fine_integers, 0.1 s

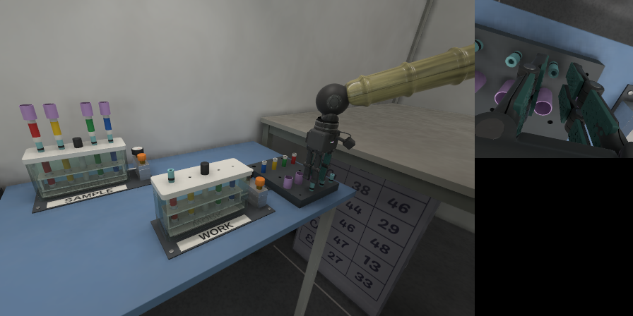R 620 -338 939, 0 1 -100, -2 100 1, 26. Camera 272 218 1244, 74 -53 -40, -56 -83 6
61991,-33751,93897,273,-31412,-144,2585

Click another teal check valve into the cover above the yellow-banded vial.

61937,-33804,91212,257,-31418,-66,2585
